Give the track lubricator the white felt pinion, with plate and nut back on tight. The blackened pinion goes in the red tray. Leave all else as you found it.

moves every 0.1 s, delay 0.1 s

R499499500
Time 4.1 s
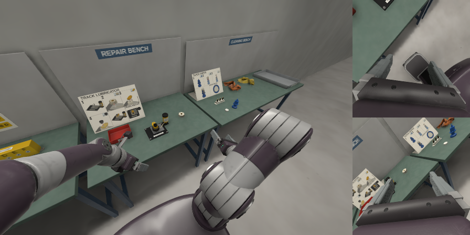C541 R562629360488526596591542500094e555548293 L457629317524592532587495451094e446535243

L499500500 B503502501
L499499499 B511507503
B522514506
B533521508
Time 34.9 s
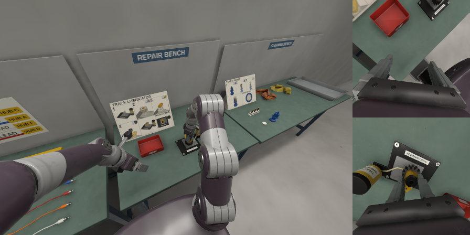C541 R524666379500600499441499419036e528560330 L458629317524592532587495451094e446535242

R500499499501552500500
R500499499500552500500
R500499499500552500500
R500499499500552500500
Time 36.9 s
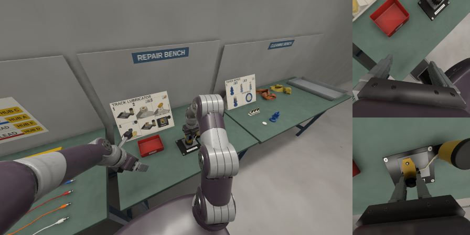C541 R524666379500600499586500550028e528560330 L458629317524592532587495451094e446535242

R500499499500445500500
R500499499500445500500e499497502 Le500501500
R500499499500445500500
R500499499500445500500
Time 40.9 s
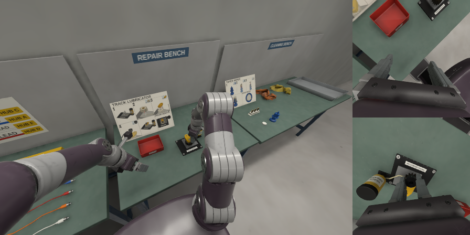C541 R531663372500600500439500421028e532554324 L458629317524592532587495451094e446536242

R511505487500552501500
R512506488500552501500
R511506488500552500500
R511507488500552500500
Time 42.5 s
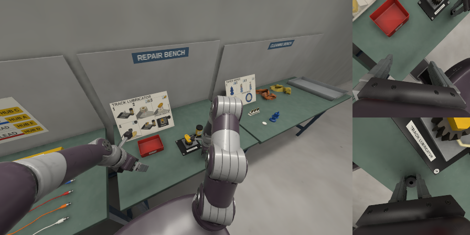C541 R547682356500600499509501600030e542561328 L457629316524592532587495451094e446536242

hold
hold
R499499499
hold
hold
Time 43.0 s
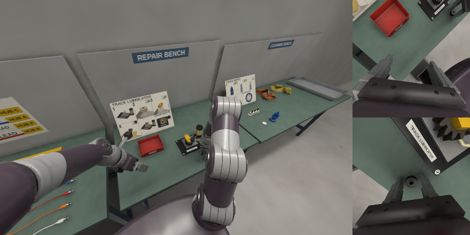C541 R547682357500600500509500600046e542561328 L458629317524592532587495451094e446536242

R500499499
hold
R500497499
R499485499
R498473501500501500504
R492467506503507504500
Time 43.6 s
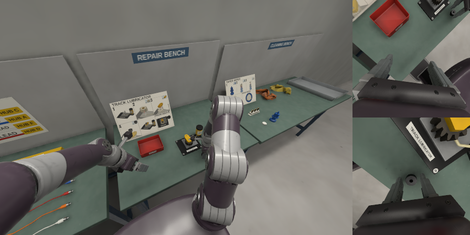C541 R547676357500600500509500600048e541557324 L457629317524592532587495451094e446536242

R486468511506513509508
R481473517508519513500
R477479523510523516500
R475483526512525517500
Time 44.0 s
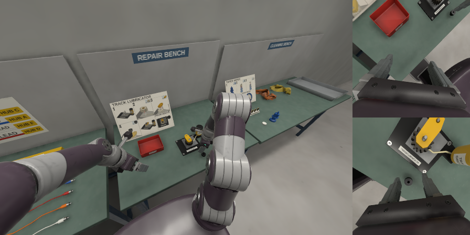C541 R540666363488599511531493595056e540552319 L458629317524592532587495451094e446536242

R475486526512525517500
R476489526512525517500
R477492526513525518500
R478494525513526518500
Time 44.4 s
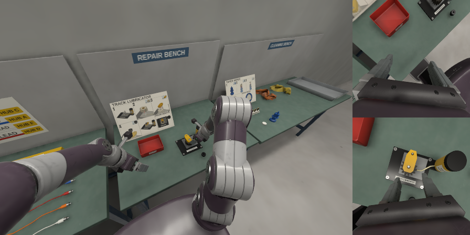C541 R528661376472588538570491571056e538554313 L458629317524592532587495451094e446536242

R480495524512525517500
R483497520510520514500
R487498515508515510500e493514492
R493498508505509506500 Le500499500
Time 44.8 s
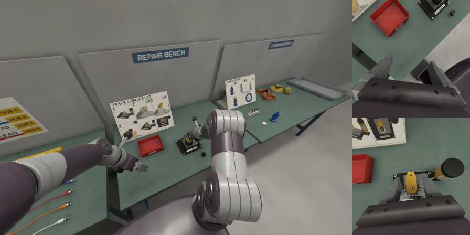C541 R522660384470576557588498548056e536560310 L458629317524592532587495451094e446536242

hold
hold
hold
R499508501500500500496
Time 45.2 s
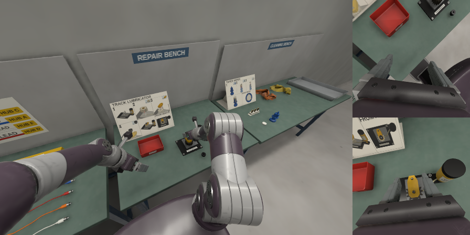C541 R521660386471574561590500543056e535562309 L458629317524592532587495451094e446536242

R497516504
R497516504e499512510
R499512501e499508507
R499509499e499506505
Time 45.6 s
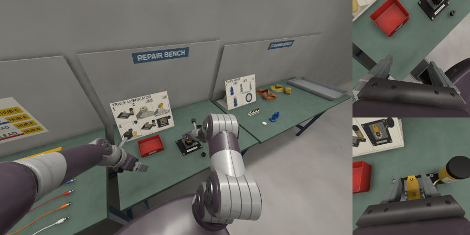C541 R520666387471574561590500543052e535566312 L458629317524592532587495451094e446536242

R499507499
R500504499
R500501500
hold
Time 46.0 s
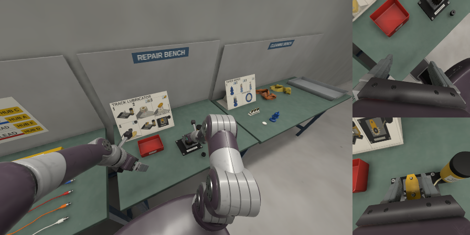C541 R520668387471574561590500543052e535568314 L458628317524592532587495451094e446536242

R500499499500500499460
R500499499500500499460
R500499499500500500466
hold
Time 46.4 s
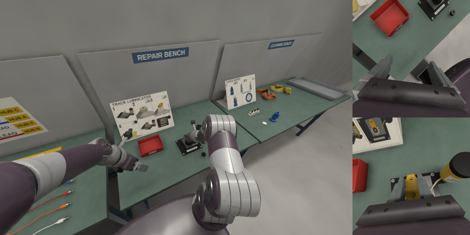C541 R520668387471574561590500543033e535568314 L458629317524592532587495451094e446536242

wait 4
R499492499
R499485499
R500481499
R503481499500501500500
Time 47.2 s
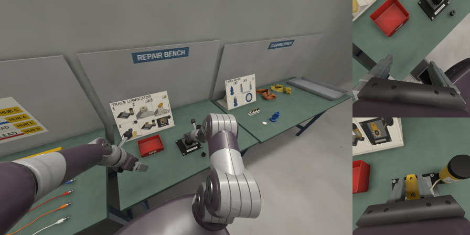C541 R520665387471574561590500543033e534564312 L458629317524592532587495451094e446536242

R516486497500503500500
R531493496500506500500
R544504495500509500500
R551513496500510499500
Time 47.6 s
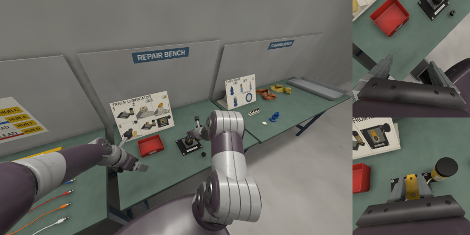C541 R527660386474574562592500539033e537561310 L458629317524592532587495451094e446536242

R554519499500511499500
R554521502500512499500
R551522504500512499500
R544522504500511499500
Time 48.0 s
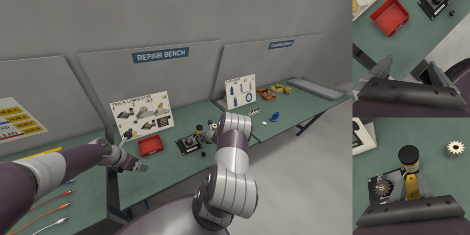C541 R551669387485574566597500522033e548569314 L457628317524592532587495451094e446536242

R528524502500507499500
R512524500
R503518500
R501510499500500500519
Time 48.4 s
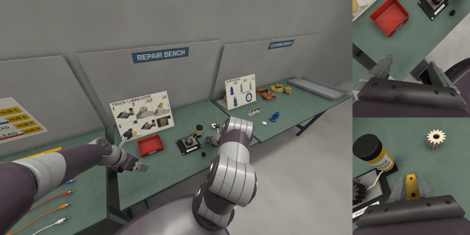C541 R561679388490574566599500515033e552577317 L457628317524592532587495451094e446536242

R500503499500500500500
hold
R499499499
hold
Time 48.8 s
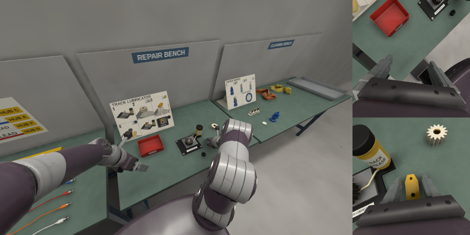C541 R562681388490574566599500515052e552578318 L457629317524592532587495451094e446536242

hold
R498483499
R493467498500500500518
R478461496500496500500
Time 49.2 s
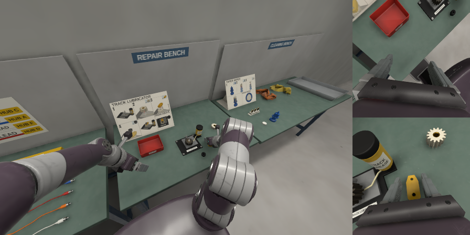C541 R561676388490574566599500515052e551576317 L457629316524592532587495451094e446536242

R463463494499491500524
R453468492499488500500
R448474491499487500500
R445483491498487500500
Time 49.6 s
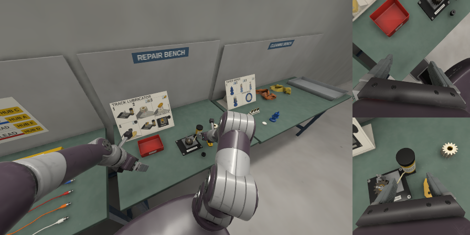C541 R545662385483575564596499527078e544563311 L458629317524592532587495451094e446536242

R445492491498488500500e482490496
R454506492499490501500e486499504
R467519494499493501500e491510511
R483528496 Le500499500
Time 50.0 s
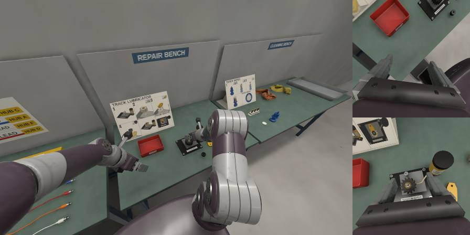C541 R524662382474576559591499542078e536560310 L458628317524592532587495451094e446536242

R494530498
R499524498
R500517498
R500508498
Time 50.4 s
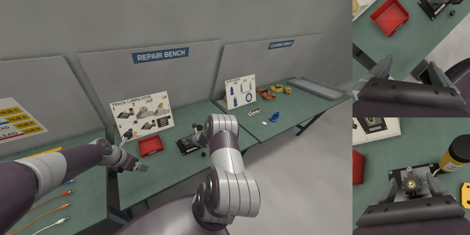C541 R522674381472576558590500543078e536568314 L458629317524592532587495451094e446535242

hold
hold
R499499499500500500460
R499499500500500500460
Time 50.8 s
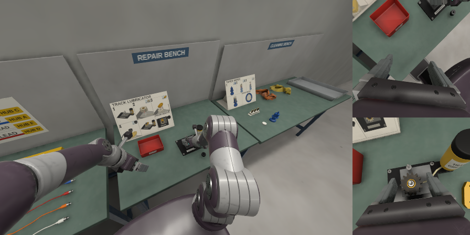C541 R523674381472576558590500543078e536569314 L458629317524592532587495451094e446535243

R500499500500500500460
R500499499500500500490
R500499499501500500490
R500499499501500500490
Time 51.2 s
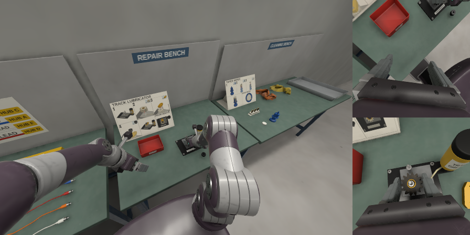C541 R522674381472576558590500543056e536569314 L458629317524592532587495451094e446535242

hold
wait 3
R499490499
R499481499
R500475499
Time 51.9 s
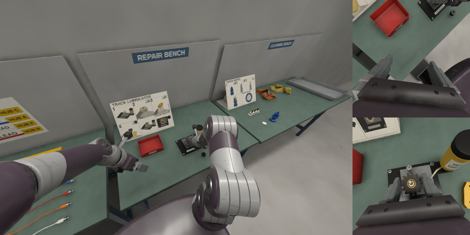C541 R522673381472576559590500543056e536568313 L458629317524592532587495451094e446535242

R498473500500499500500
R490470499500497500500
R479471498500494500500
R463483496500489500500
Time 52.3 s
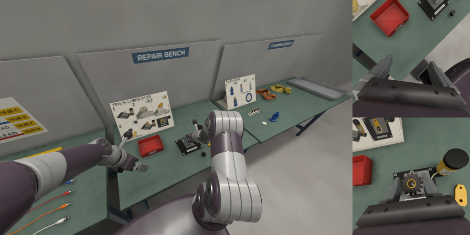C541 R521661381472576559590499544056e535559309 L458629317524592532587495451094e446535243

R450497495500485501500
R445504495500484501500
R444505495500483501500
R444505494500484501500
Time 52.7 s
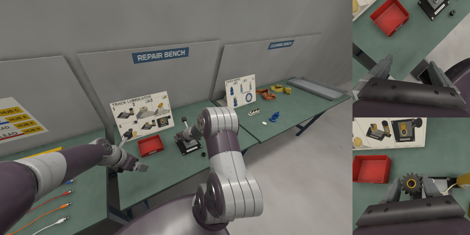C541 R502658379461576552580499560056e529557310 L458629317524592532587495451094e446535243

R445505493500485501500
R445504493500485501500
R445504494500485501500
R446505494500486501500
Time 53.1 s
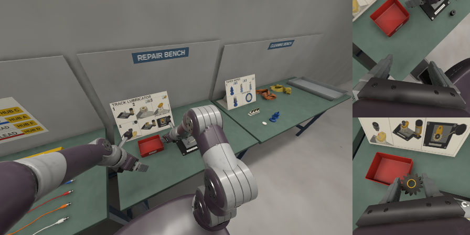C541 R478661377451576542564500576056e520560314 L458629317524592532587495451094e446535242

R448505493501487501500
R456503494501489501500
R467501495500491501500
R482500497
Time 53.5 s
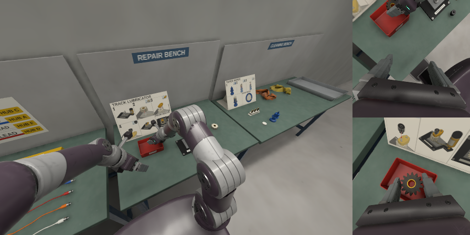C541 R457663375444576532549500587056e510564319 L458629317524592532587495451094e446535242

R494500498
hold
hold
R500512501
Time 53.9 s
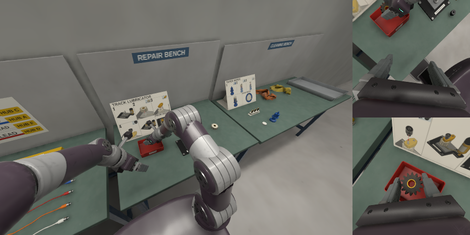C541 R452664374442576530546500589056e508565320 L458629316524592532587495451094e446535242

R500526503
R501531503
R501529501
R501521499
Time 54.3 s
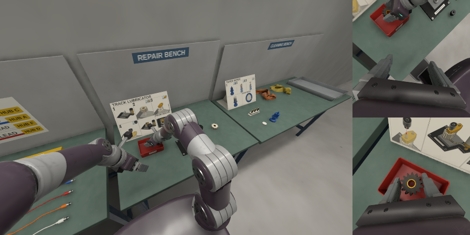C541 R452673375442576529545500589056e506572323 L458629317524592532587495451094e446535242

R501511498501500500514
R501504498501500500508
hold
hold
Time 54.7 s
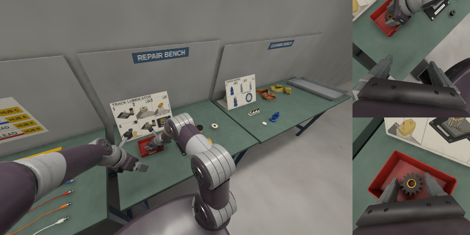C541 R453679375442576530545500589064e506578324 L458629317524592532587495451094e446535242

R500499500
hold
hold
hold
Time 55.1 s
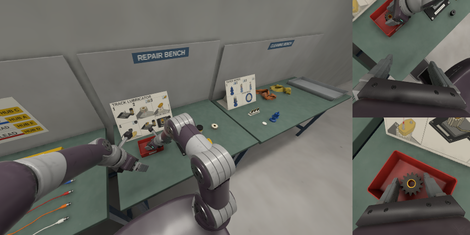C541 R453679375442576530545500589064e506578324 L458629317524592532587495451094e446535242

hold
R500484499
R502468500500500500505
R511461502500502500500
R522462507500505501509
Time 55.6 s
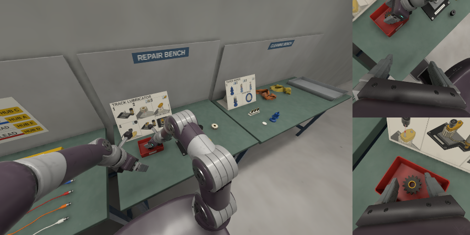C541 R454669376442575531546500589069e508569321 L458629316524592532587495451094e447535242

R536472513501509501500
R546483517501512501504
R551489518501513502500
R552490519501513502500
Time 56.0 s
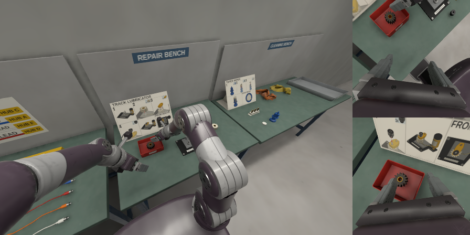C541 R469660382445574539558500582082e515563319 L458629317524592532587494451094e446535243

R552489518501513501500
R552489518501513500500
R553489518500513500500
R553490518500514500500
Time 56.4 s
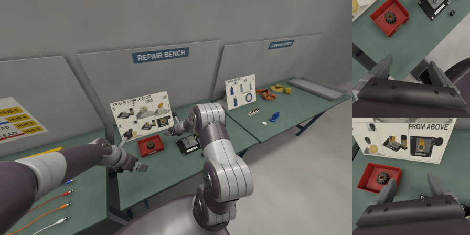C541 R491656390452572550572500569082e525560318 L458629317524592532587495451094e446535243

R553490518500514499500
R553490518500513499500
R553490518500513499500
R553491518500514499500
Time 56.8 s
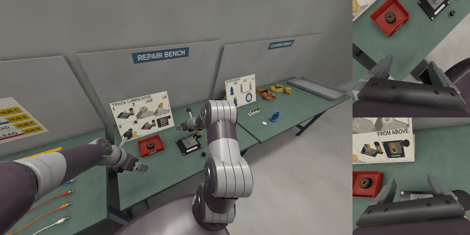C541 R513652398462572558584501555082e533558319 L458629317524592532587495451094e446535242

R553493518500514500500
R554494518501513500500
R554496517501512499500
R554499517500512499500
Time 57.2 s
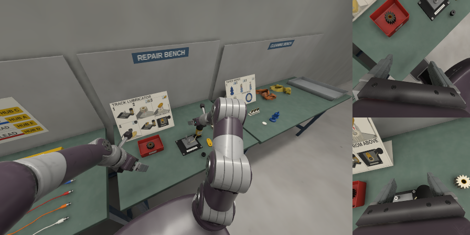C541 R536649406473572564593501538082e541558321 L458629317524592532587495451094e446535242

R553503517500513499500
R552508517501513499500
R550515516502511500500
R548521515502510500500
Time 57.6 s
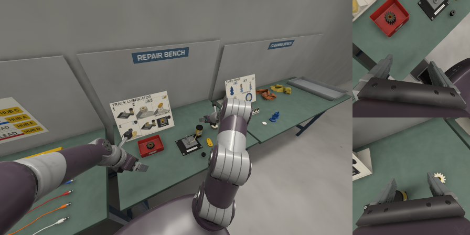C541 R558652414485572568598500522082e549562326 L458629317524592532587495451094e446535242

R546526514503509500500
R542528513503509499500
R535525511503508499500
R526519508502506500500
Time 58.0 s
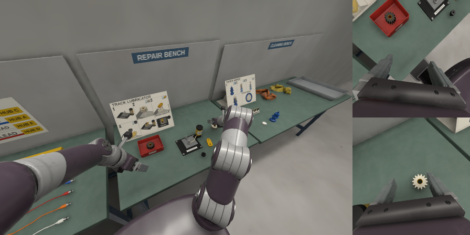C541 R576664421493570571600500509082e558574333 L457629316524592532587495451094e446535242

R515510503
R505502500501502499500
R500498499501501499500
hold
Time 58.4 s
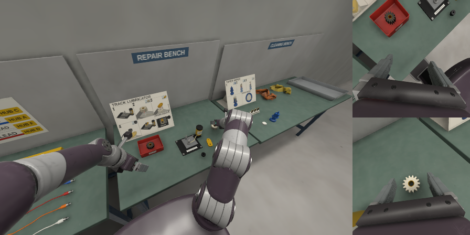C541 R582668422496569572600500505082e561580335 L457629316524592532587495451094e446535242

R500501499500500500497
R497509504
R495517508
R496520506
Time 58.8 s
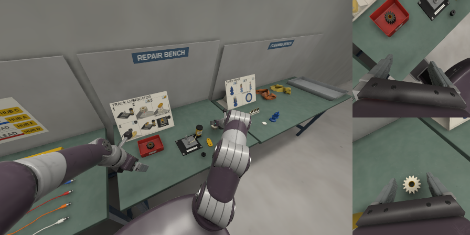C541 R581671424496569572600500505079e561582336 L457629317524592532587495451094e446535242

R498519501
R500515499
R500511498
R500505498
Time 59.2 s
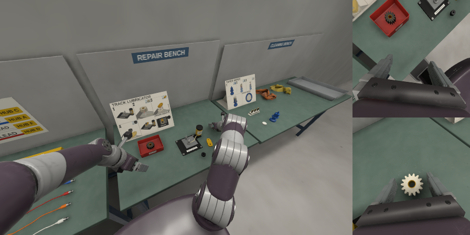C541 R580679425496569572600500505079e561589338 L457629316524592532587495451094e446535242

hold
hold
R499499499500500500460
R500499499500500500460
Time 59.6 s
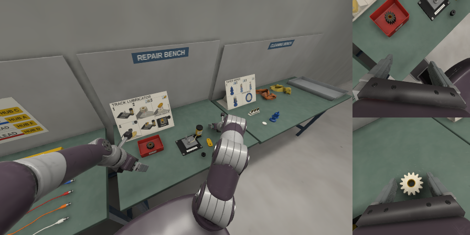C541 R580680425496569572600500505061e562591338 L457629316524592532587495451094e446535242

R500499499500500500460
R500498499500500500490
R499498498500500500490
R499499498500500500490
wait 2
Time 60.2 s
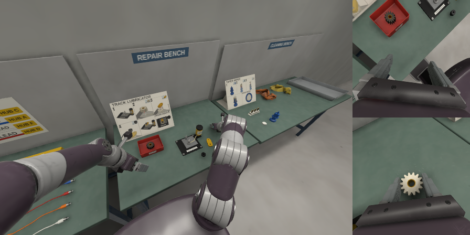C541 R580680425496569572600500505055e562591338 L457629316524592532587495451094e446535242

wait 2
R499483498
R498468496
R493459487500499500500
R487458476500498500500
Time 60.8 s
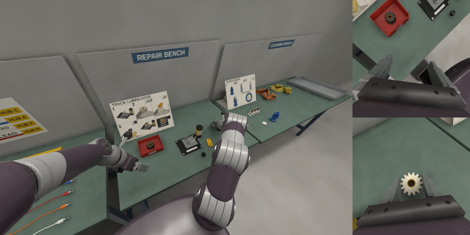C542 R580672423496569572600500505055e560581335 L457629316524592532587495451094e446535242

R482460469500497500500
R478464465500497500500
R475468465500496500500
R472471465500496500500
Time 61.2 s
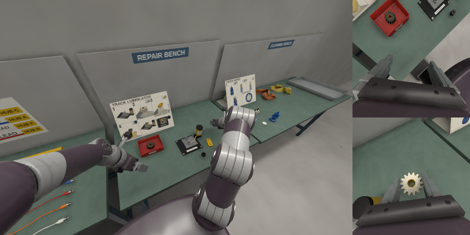C541 R572656411494568573600499508055e554565322 L457629317524592532587495451094e446535242

R467480465499495501500
R461489465499494501500
R457496467499492500500
R454499469500491500500
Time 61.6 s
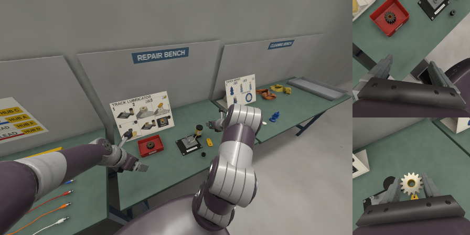C541 R560649398490568572599500514055e548558312 L457629317524592532587495451094e446535243

R451501473500489501500e485490486 Le500501500
R449503478500488501500e488491495
R450511483500488501500e489497504 Le500500500
R454520486500488500500e491505511
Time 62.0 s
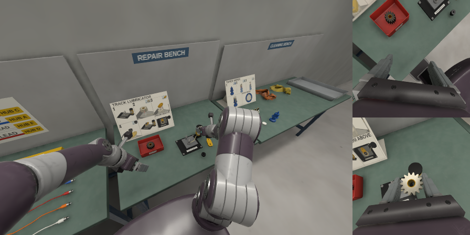C541 R537650385478568570595499530055e539555306 L458629317524592532587495451094e446536243

R462522490500489500500e493510513
R471518493500492501500e494510512
R484510495500496501500 Le500499501
R494503497
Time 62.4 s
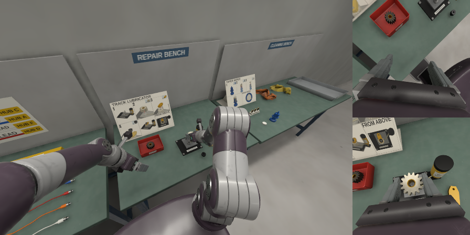C541 R524658382470569566591500542055e537557310 L458628317524592532587495451094e446536242

R499499499
hold
hold
R499501500
